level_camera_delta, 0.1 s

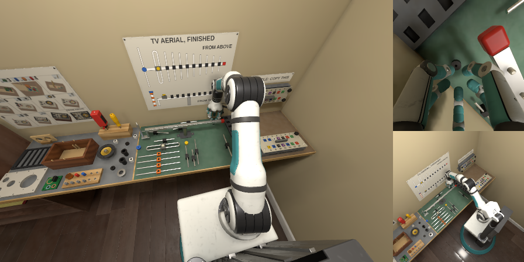R 129 680 704, 0 100 0, -99 0 -16, 32, tips 0 -24 147, 22 -7 146, 14 19 146, -14 19 146, -22 -8 146. Base. Camera 758, 0 77 64, 100 0 0

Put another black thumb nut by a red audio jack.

R499527501500500500501t500500500i500500500m500500500r500500500l500500500 B500500500
